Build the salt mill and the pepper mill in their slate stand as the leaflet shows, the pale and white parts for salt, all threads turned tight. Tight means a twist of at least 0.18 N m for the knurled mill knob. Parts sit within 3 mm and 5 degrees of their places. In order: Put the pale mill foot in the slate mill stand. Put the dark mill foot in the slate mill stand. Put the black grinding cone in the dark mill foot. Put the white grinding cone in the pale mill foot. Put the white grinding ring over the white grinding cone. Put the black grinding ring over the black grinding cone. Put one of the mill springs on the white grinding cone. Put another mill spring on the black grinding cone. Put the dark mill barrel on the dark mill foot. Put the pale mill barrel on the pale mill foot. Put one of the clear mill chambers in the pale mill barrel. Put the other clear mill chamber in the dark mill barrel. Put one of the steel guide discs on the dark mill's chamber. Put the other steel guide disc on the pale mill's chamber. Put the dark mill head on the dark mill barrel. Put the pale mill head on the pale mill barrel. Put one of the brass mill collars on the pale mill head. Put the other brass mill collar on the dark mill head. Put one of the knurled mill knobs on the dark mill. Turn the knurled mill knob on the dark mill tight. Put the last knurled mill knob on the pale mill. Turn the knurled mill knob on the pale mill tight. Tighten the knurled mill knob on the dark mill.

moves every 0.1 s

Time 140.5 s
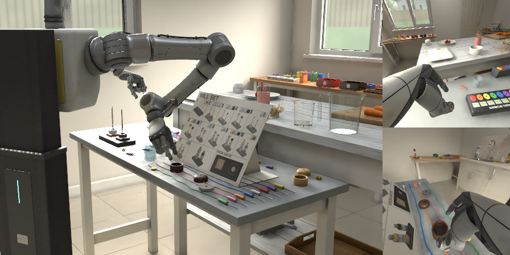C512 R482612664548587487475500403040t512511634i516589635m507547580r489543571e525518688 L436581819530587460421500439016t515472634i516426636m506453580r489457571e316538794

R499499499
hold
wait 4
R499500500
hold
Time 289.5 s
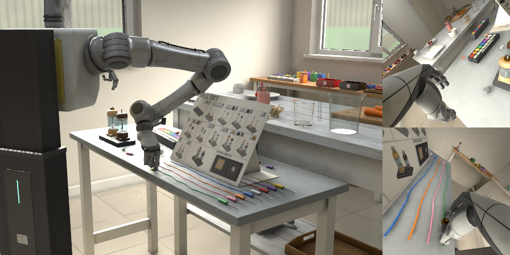C512 R464628666500600500531500405004t517536622i518567623m507547578r489544569e522533692 L390573841500600497401500485061t512488634i525411635m507411635r489456571e293524790

Rt500504499m500500497r500500497
Rt500504499m500500497r500500497
Rt500504499m500500497r500500497
hold
Rt500503499m500500497r500501498
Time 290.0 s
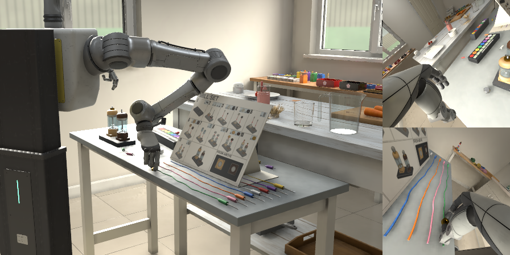C512 R464628666499600500531500405004t517537622i518567622m507547572r489544564e522533692 L390573841500600497401500485061t512488634i525411635m507411635r489456571e293524790

Rt500503499i501497500
Rt500502499i500498500m500501499r500501499
R500498500t500502500m500500501r500501500
R500495500t500502500m500500502r500500501
R500493499r500500502
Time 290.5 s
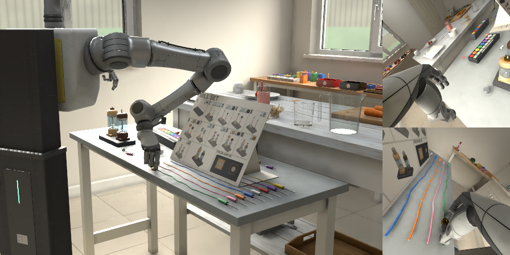C512 R464627666499600500531500405005t517536622i518568623m507547572r489545564e522532692 L390573841500600497401500485061t512488634i525411635m507411635r489456571e293524790

R499493499m500500502
R499495499r500500502
Ri500498500
Rt499501500m500500501r500499501
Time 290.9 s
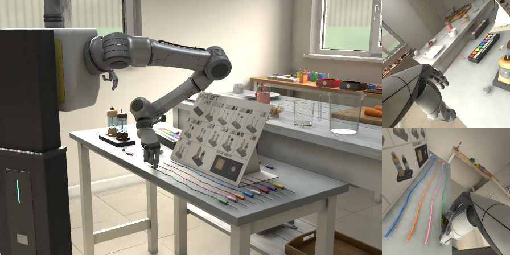C512 R464625666499600500531500405005t517536622i518568623m507547574r489545566e522531691 L390573841500600497401500485061t512488634i525411635m507411635r489456571e293524790

hold
R500499499t500501499
R500494499t500503499i501497499m500500501
R499488499
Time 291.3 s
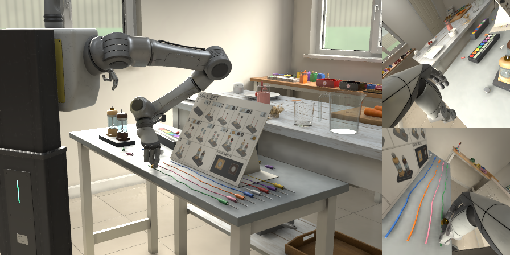C512 R464625666499600500531500405005t517536622i518567624m507547575r489544567e523530691 L390573841500600497401500485061t512488634i525411635m507411635r489456571e293524790

R499484500
R498484504500501500500
R494485516500503500500
R490487530500505500500
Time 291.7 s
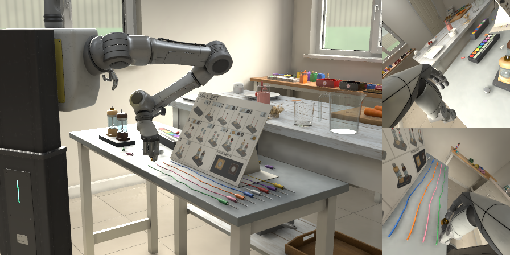C512 R463619667499600500530500404005t517536622i519567624m507547575r489544567e523526692 L390573840500600497401500485061t512488634i525411635m507411635r489456571e293524790

R486489541500505500500e490487524
R484490546500505500500
R482489548500504500500
R481487547501504500500
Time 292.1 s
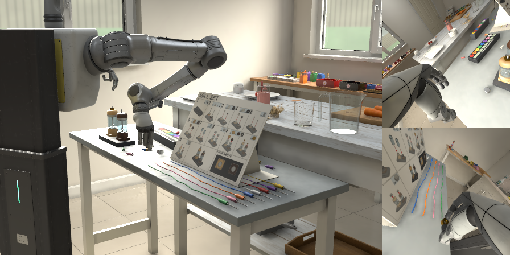C512 R456613688500600499522499402005t517536622i519567624m507547575r489544567e518521703 L390573841500600497401500485061t512488634i525411635m507411635r489456571e293524790

R481485546501504500500
R480484545501503500500
R479482544501503500500
R478481544501503501500
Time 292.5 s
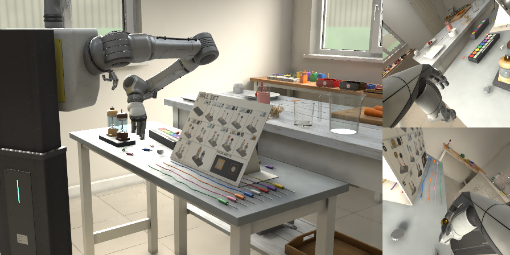C512 R448607708500600500517500401005t517536622i519567624m507547575r489544567e510518713 L390573841500600497401500485061t512488634i525411635m507411635r489456571e293524790

R478480543501503501500t500502500r500500501
R477480542501502500500e477488525
R477480541501502500500t500502499
R476480542501502500500
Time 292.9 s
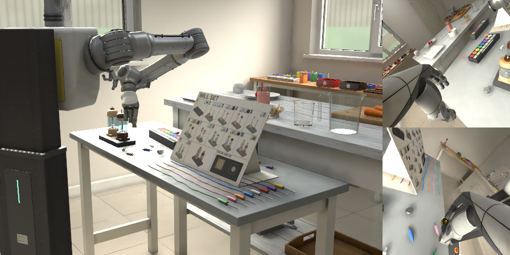C512 R438598726500600500513500401005t517536623i519567624m507547575r489544567e501513724 L390573841500600497401500485061t512488634i525411635m507411635r489456571e293523790

R476480542501502500500
R477480541501502500500
R477481541501502500500
R477482541501502500500
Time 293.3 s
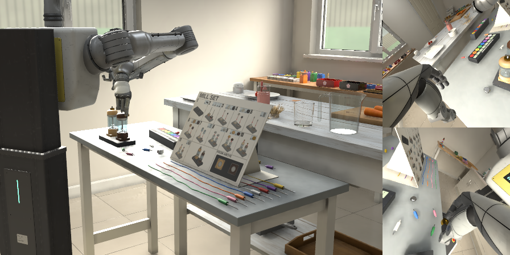C512 R428590745500600499510499401005t517536622i519567624m507547575r489544567e490511733 L390573841500600497401500485061t512488634i525411635m507411635r489456571e293523790

R476482542501503500500
R477483540501503500500
R481488533501502500500
R487495524501502500500
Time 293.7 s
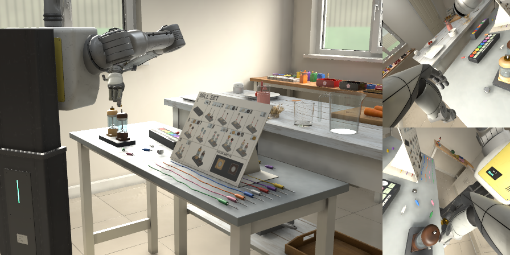C512 R418583762500600499506499400005t517536622i519567624m507547575r489544567e477509740 L390573841500600497401500485061t512488634i525411635m507411635r489456571e293523790

R493499513
R498499505501501500500
hold
hold
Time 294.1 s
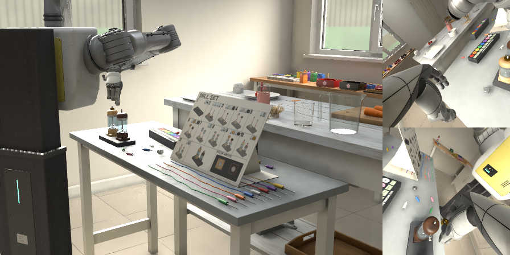C512 R416583766500600499505499400005t517536622i519567624m507547575r489544567e474510742 L390573841500600497401500485061t512488634i525411635m507411635r489456571e293523790

R500500499501500500500
hold
hold
R501499498
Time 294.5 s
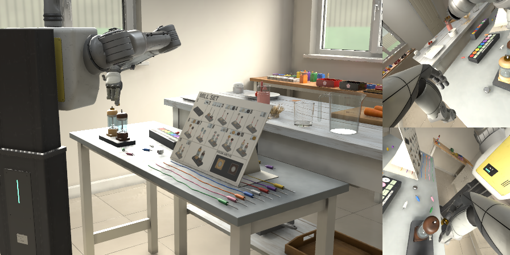C512 R416583766500600500505500400005t517536622i519567624m507547575r489544567e474510742 L390573841500600497401500485061t512488634i525411635m507411635r489456571e293523790

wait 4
R501499498
hold
hold
hold
R507501498
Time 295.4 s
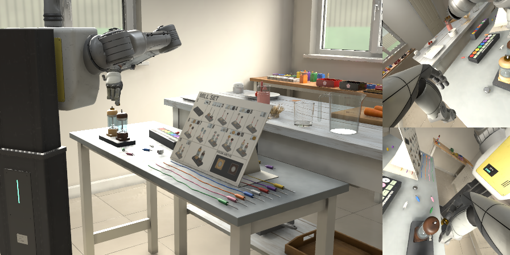C512 R416583766500600500505500400005t517536622i519567624m507547575r489544567e474510741 L390573841500600497401500485061t512488634i525411635m507411635r489456571e293523790

R513504498
R513507498
R507509498
R503509498
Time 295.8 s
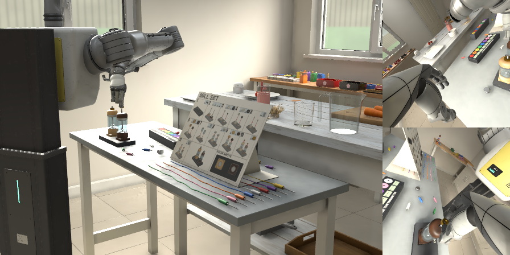C512 R420586765500600500505500400005t517536622i519567624m507547575r489544567e477511740 L390573841500600497401500485061t512488634i525411635m507411635r489456571e293523790

R500508499
R500508499
R500508499
R501508498
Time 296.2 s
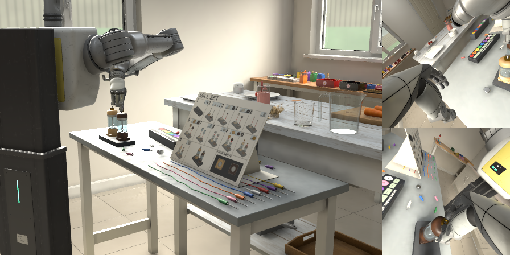C512 R420590766500600500505500400005t517536622i519567624m507547575r489544567e476513740 L390573841500600497401500485061t512488634i525411635m507411635r489456571e293523790

R501507498
R500504498
hold
hold
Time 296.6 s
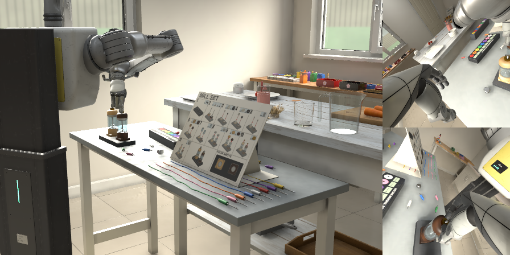C512 R420592765500600500505500400005t517536622i519567624m507547575r489544567e476515741 L390573841500600497401500485061t512488634i525411635m507411635r489456571e293523790

hold
hold
R501500499t500501500i500499500
Rt500501500i500499500
Rt500499500i500501500
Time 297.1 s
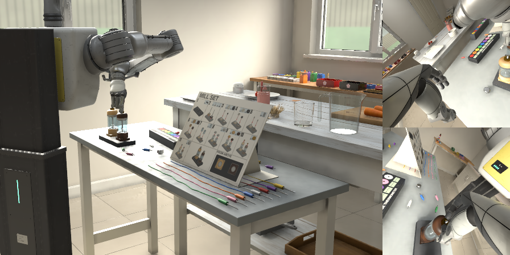C512 R420592766500600500505500400005t517535622i519567624m507547575r489544567e476515741 L390573841500600497401500485061t512488634i525411635m507411635r489456571e293523790

hold
Rt500499500i500502500
Rt500498500i500502500
Rt499495500i499506500
Rt499495500i499506500m500500502r500500502
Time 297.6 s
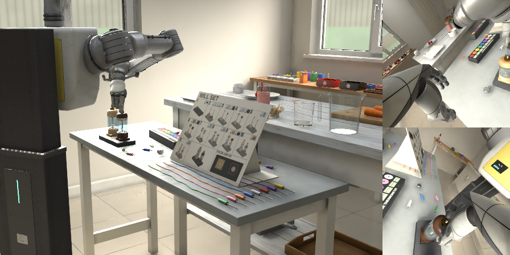C512 R420592766500600500505500400012t516531622i518572623m507547576r489544568e476515741 L390573841500600497401500485061t512488634i525411635m507411635r489456571e293523790

Ri498506500m500500503r500500503
Rm500500504
R498493498i500499500r500500502
R493483498i500497500
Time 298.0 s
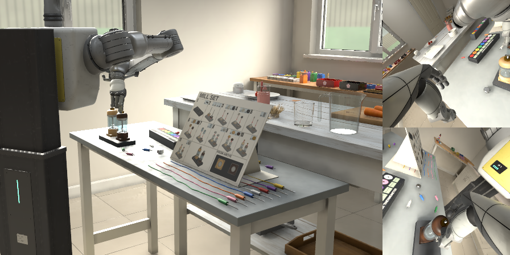C512 R420590765500600500505500400015t516529622i517575623m507547580r489544571e476514741 L390573841500600497401500485061t512488634i525411635m507411635r489456571e293523790

R491473495500499500500
R495468490500495500500
R509472483500492500500
R527482475500489500500
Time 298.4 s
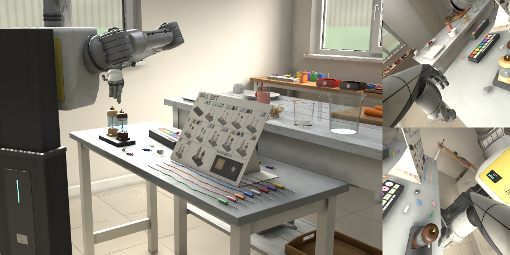C512 R420579761500600501513501401015t516529622i517573623m507547580r489544571e477507740 L389573841500600497401500485061t512488634i525411635m507411635r489456571e293523790

R535492473500488501500e528488483
R531498476499489501500e521491486
R519500485499493500500e512497492
R507499493499497499500
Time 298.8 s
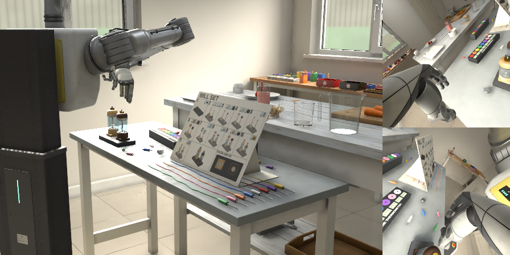C512 R431578753499600500526501403015t516529622i517573623m507547580r489544571e487502733 L390573840500600497401500485061t512488634i525411635m507411635r489456571e293524790

hold
R501500499
hold
Rt500499501i500501502m500500501
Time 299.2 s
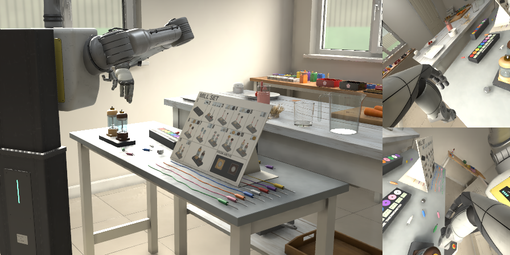C512 R431578753500600500526500404015t516529622i517573624m507547580r489544571e487502733 L390573841500600497401500485061t512488634i525411635m507411635r489456571e293523790

Rt498493506i499510508m499501510
Rt496480512i503524512m498515537
Rt494468510i504532509m499539550
Rt495471503i507522503m499559539
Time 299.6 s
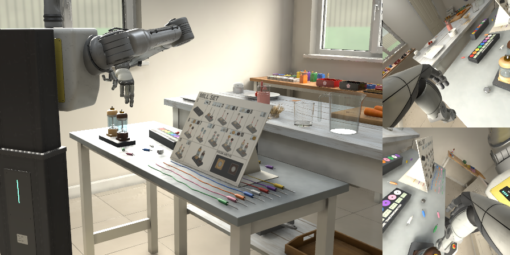C512 R431578753500600500526500404070t511502636i520605637m505573628r489544571e487502733 L390573841500600497401500485061t512488634i525411635m507411635r489456571e293523790

Ri506512499m502544516
Rt499492498i504505499m502526502
Rm501511499
Rm500506500
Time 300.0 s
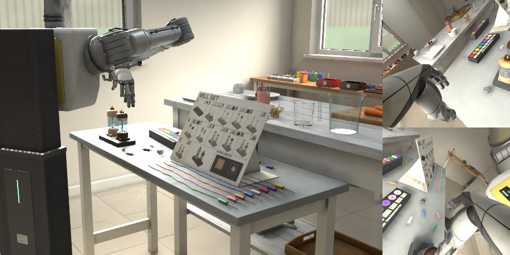C512 R431578753500600500526500404103t509490633i525612635m507610635r489544571e487502733 L390573841500600497401500485061t512488634i525411635m507411635r489456571e293523790

hold
R501499494500496500500t501506501i500496501m500495501
R502499488500491500500t501509501i500492501m500490500
R503503479501486500500t502511500i500490500m500489499
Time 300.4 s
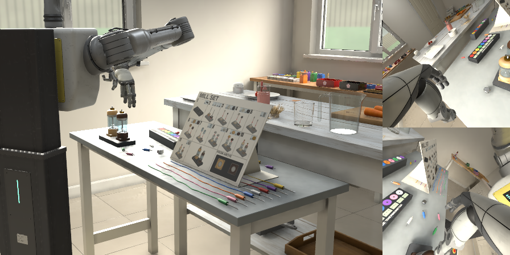C512 R432578751500600500532500405095t510496634i525607636m507607636r489544571e487502733 L390573841500600497401500485061t512488634i525411635m507411635r489456571e293523790

R505511470500484500500t502510500i500490500m500490500
R508518465500482500500t502510500i500490500m500490500
R510521465500482500500t502510500i500490500m500489500
R513522467500482500500t502510500i500490500m500489500
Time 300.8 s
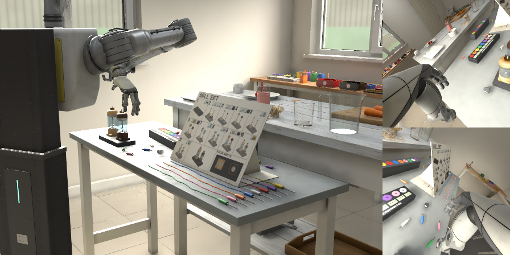C512 R435586736500600501558501418065t512510634i525592636m507591635r489544571e490504732 L390573841500600497401500485061t512488634i525411635m507411635r489456571e293523790

R516522469499483500500t502510500i500490500m500489500
R520521473499483500500t502510500i500490500m500490500
R524521477500483500500t501509500i500494500m500495500
R527521481500482500500t500502500i500495499m500495500
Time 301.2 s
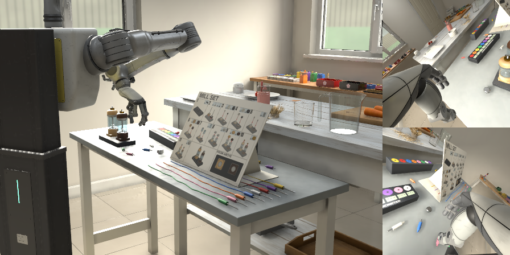C512 R444596726499600500577501436042t514522634i525581636m507580635r489544571e494508729 L390573841500600497401500485061t512488634i525411635m507411635r489456571e293523790

R531521484500482499500t500502500i500496500m500497500e514504489
R532521486500483499500t500502500i500497500e514503488
R533521488500483499500t501512498i500493499m500495498r500500498e515501487
R531521489500482499500t500501500i500499500m501500500r500499500
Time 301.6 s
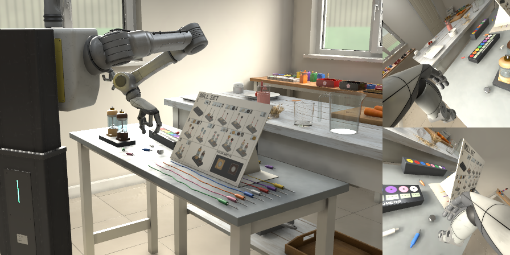C512 R457605720499600500591501458030t515528633i525575635m507575634r489544570e501509724 L390573841500600497401500485061t512488634i525411635m507411635r489456571e293523790

R528520491500482499500m500501500
R522518493500483500500m500502501r500500501
R515515495500485500500
R509510497500489499500
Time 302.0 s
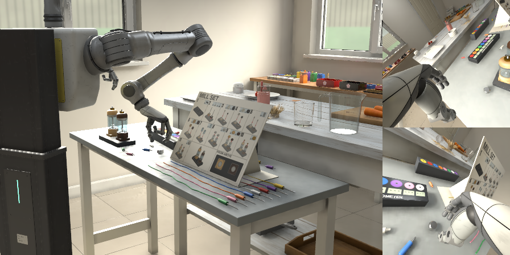C512 R466613718499600500598501481037t514524634i525577636m507577635r489544571e505511720 L390573841500600497401500485061t512488634i525411635m507411635r489456571e293523790

R504505498500494499500
hold
R500500499501499500500
hold
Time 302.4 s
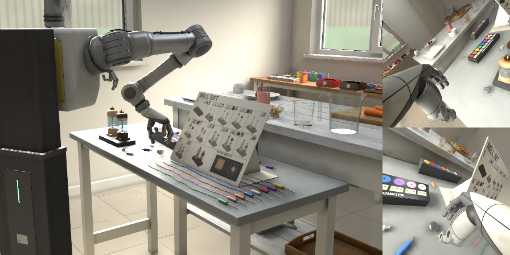C512 R466613718500600500599500485037t514524634i525577636m507577635r489544571e505511720 L390573841500600497401500485061t512488634i525411635m507411635r489456571e293523790

hold
hold
hold
R500505504
R501512508
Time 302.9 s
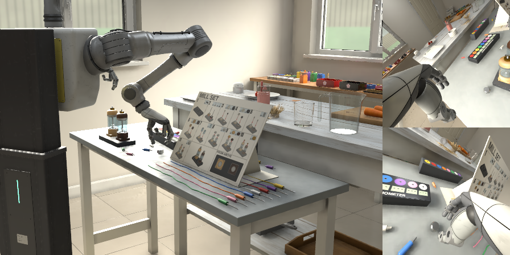C512 R466615719500600500599500485037t514524634i525577636m507577635r489544571e504512720 L390573841500600497401500485061t512488634i525411635m507411635r489456571e293523790

R501517508
R500519505
R500517501500500500500
R500513499
